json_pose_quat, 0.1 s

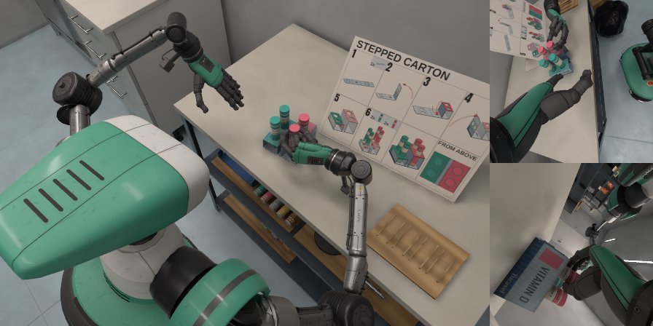R 574 -2 102, 56 83 -5, -83 56 -2, 27, tips 14 25 124, 23 67 125, 6 67 125, -11 43 56, -22 42 51. L 489 259 162, -13 30 -94, -38 86 33, 62, tips 90 -72 73, 27 -144 97, 4 -153 102, -18 -144 98, -39 -125 83. Base. Camera 59 -368 878, 37 44 -82, 65 -75 -10
{"right": {"position": [0.574, -0.002, 0.102], "rotation": [0.611, -0.345, 0.638, 0.318], "gripper": 0.027, "thumb": [0.014, 0.025, 0.124], "index": [0.023, 0.067, 0.125], "middle": [0.006, 0.067, 0.125], "ring": [-0.011, 0.043, 0.056], "little": [-0.022, 0.042, 0.051]}, "left": {"position": [0.489, 0.259, 0.162], "rotation": [0.033, 0.204, -0.965, -0.164], "gripper": 0.062, "thumb": [0.090, -0.072, 0.073], "index": [0.027, -0.144, 0.097], "middle": [0.004, -0.153, 0.102], "ring": [-0.018, -0.144, 0.098], "little": [-0.039, -0.125, 0.083]}, "base": [0.000, 0.000, 0.000]}

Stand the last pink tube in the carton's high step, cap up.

{"right": {"position": [0.574, -0.002, 0.101], "gripper": 0.031, "thumb": [0.015, 0.023, 0.124], "index": [0.023, 0.070, 0.125], "middle": [0.006, 0.070, 0.125], "little": [-0.021, 0.041, 0.052]}, "left": {"index": [0.027, -0.144, 0.096]}}
